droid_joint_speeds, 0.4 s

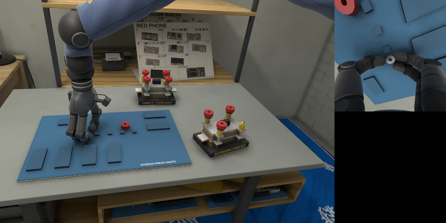R joints 106 3 -126 82 -57 20 41, 832 89 11, 0 0 -100, -64 77 0, 17, tips 0 -22 159, 15 17 160, -15 17 160. Torso joints 634. Base. Camera 170 296 522, 66 -54 -52, -60 -80 7

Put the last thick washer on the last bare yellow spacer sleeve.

[0.00, 0.00, 0.00, 0.00, 0.00, 0.00, 0.00, 0.93, 0.000, -0.004, 0.000, 0.000, 0.002, 0.000, 0.000, -0.004, 0.000, 0.000, 0.000, 0.000, 0.000]
